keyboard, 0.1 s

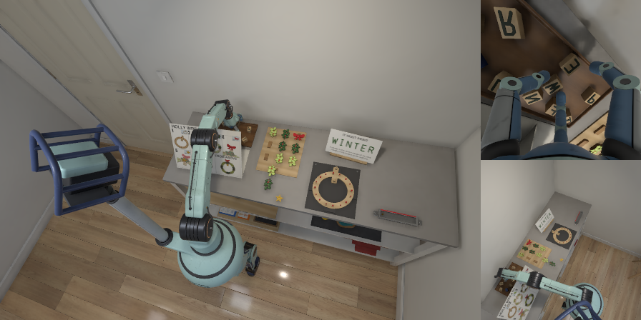R -265 1377 990, 10 98 15, 99 -8 -13, 59, tips 0 -28 147, 50 28 147, -23 13 146. Base. Camera 2266, -15 87 47, 99 17 0

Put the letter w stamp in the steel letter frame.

> f2
